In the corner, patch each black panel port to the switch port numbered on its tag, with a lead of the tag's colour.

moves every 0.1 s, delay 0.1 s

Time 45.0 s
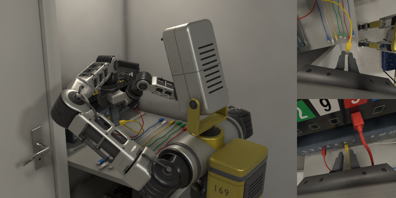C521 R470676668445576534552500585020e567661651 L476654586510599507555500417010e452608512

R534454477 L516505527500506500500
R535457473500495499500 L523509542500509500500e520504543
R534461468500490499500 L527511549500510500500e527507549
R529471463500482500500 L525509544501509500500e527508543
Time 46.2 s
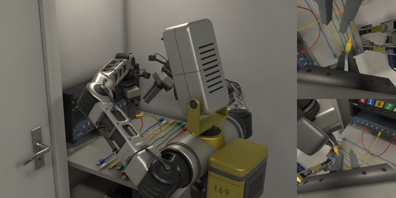C521 R501648626437577488481500598020e587652653 L489659611511599505540500408010e466612538

R487524472499487500500
R483526482499493500500
R486519491
R492511496
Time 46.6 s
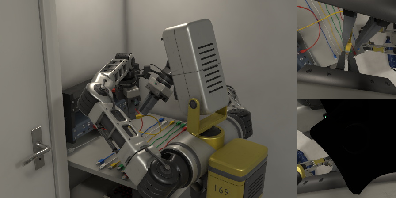C521 R497656613441577474460500591020e582656653 L489659611511599505540500408010e466612538

R496506499500500500480
hold
L500500501
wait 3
L500500501500500500510
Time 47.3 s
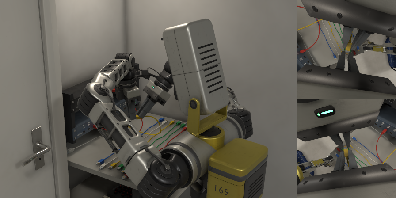C521 R495658613441577475460500592013e581658653 L489659610511599504540500408010e466612538

L500500501500500500508
hold
hold
L494500497
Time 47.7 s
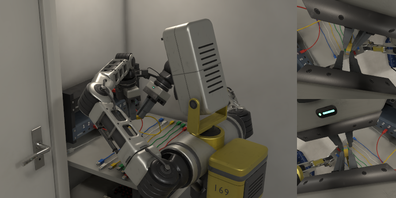C521 R495658613441577474460500591013e581658653 L489659611511599504540499408018e466613538

L483500493
R501494503500502500500 L472508489500499501500
R504484510500505500500 L464522486499497503500
R500481517500511500500 L461533486498496505500
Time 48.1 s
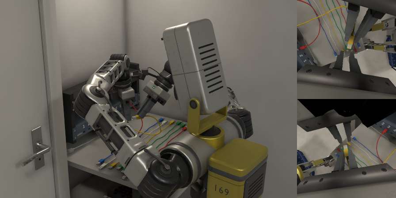C521 R496657613441577475460500592013e581657653 L483660608511599505540500409018e462614535

R490487523500520500500 L463538487497495506500e485511489
R482493526500527500500 L468536489497496506500e490509492
R481495527500529500500 L476528492498497504500e492508495
R481495527500529500500 L485516495499498503500
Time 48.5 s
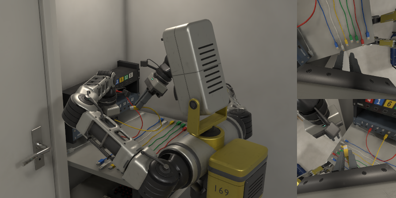C521 R492651622436577491486500599013e578653653 L467675602503600501546500411018e455618530

R480495527501528500500 L494507498
R479495528501528500500
R476496530500529500500
R471502530500524500500e474490495
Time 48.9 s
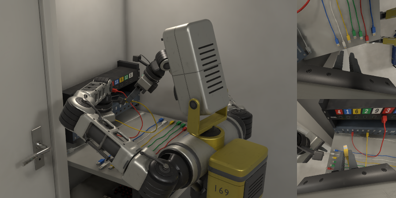C521 R483649634438577518528500596013e569649652 L464680601500600500548500412018e454620529

R464510530500516500500
R461515529500508500500
R462517526500503500500
R467515521
